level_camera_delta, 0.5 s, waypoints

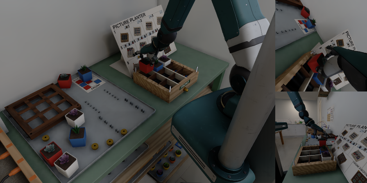R 58 596 915, 18 96 19, -74 1 67, 70, tips 17 41 122, 27 143 97, 4 108 125. Base. Camera 730, -1 65 76, 100 1 0

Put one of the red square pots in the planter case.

R503513502501498497485t500505498i500500500m500493501 B500500500
